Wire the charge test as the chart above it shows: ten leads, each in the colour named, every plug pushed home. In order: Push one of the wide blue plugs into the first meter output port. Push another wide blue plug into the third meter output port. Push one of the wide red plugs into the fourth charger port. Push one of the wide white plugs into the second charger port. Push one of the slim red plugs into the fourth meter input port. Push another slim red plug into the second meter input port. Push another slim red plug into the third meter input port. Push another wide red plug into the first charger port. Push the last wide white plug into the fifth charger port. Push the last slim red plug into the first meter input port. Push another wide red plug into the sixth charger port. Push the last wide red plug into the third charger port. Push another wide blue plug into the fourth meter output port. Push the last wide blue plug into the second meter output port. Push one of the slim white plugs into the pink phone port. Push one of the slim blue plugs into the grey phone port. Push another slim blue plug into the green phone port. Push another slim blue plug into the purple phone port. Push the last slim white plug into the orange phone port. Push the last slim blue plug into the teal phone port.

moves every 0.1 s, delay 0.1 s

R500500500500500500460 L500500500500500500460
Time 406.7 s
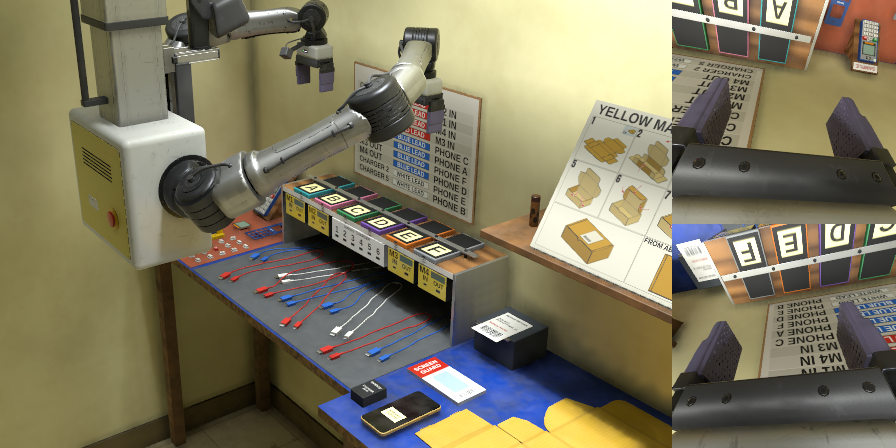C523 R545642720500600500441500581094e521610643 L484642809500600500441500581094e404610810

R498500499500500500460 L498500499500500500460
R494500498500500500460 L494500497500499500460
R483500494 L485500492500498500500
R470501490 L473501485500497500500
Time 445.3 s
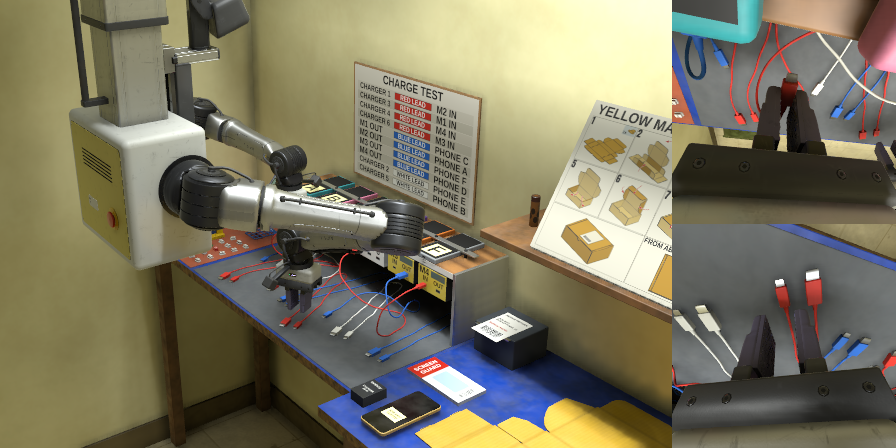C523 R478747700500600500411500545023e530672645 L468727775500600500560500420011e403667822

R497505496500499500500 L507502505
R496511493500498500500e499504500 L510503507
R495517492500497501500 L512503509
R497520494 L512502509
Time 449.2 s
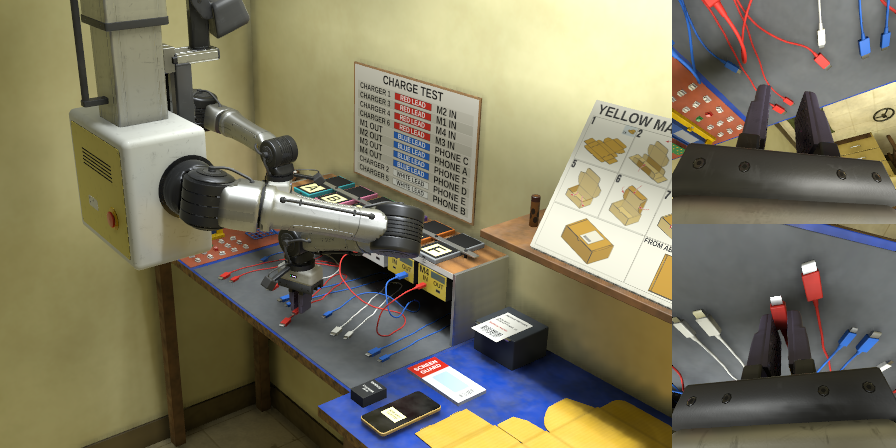C523 R478746702500600500419500558011e530673645 L462718765501600500487500401027e404661822

R507462491499549500500 L486507473500556501500e514499494
R507464490500553500500e502488477 L495515480500555501500e515504493
R507467490500553500500e501487478 L503525486500555500500e516509491
R508474490500553500500e499492479 L506536489500555500500e516515490
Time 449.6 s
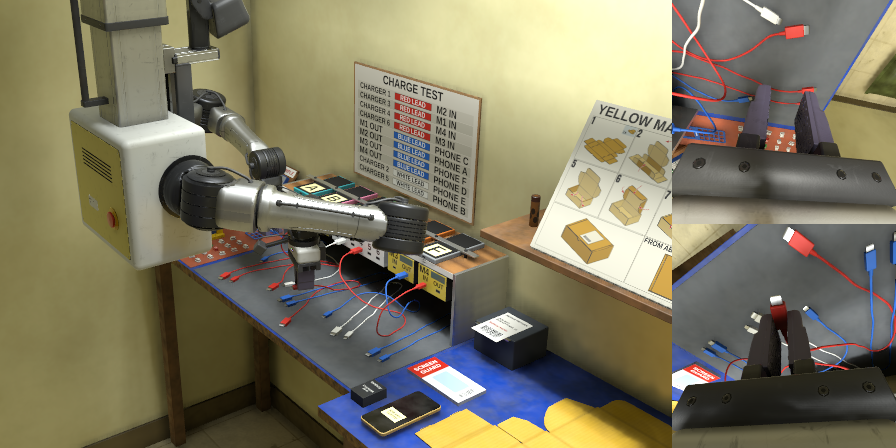C523 R481730698500600500480500598011e531668636 L457723754500600500417500444027e410661820

R508484490500553500500e498497479 L506541491500555500500e515517490
R508494490500553500500e497502480 L505541493500553500500e513515491
R508498491500553500500e496504481 L503536496500549500500e511511493
R513500494500553500500e496504482 L501527499500538500500e507508495
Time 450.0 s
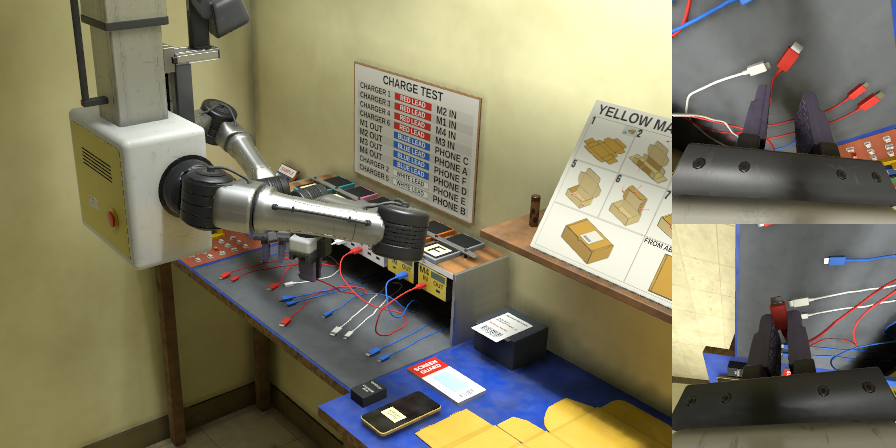C523 R485724693500600500557500582011e530666627 L459741750500600500402500522027e417667815

R521500499500553500500e497503485 L500515500500523500500e503505496
R530500506500553500500e497501489 L500506500500511500500e502500499
R539500513500553500500e499500493
R544501518500553500500e500501500 L501500501
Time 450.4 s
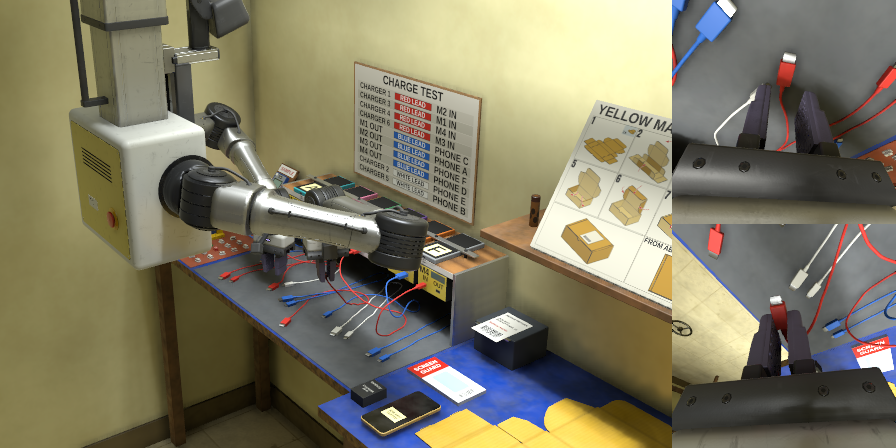C523 R498724695499600500600501505011e529667620 L459747750500600500414500551027e419669813

R545502520500553499500e501503506
R540504520500551499500e502503509 L500500500
R533507518500547499500
R523508514500536499500
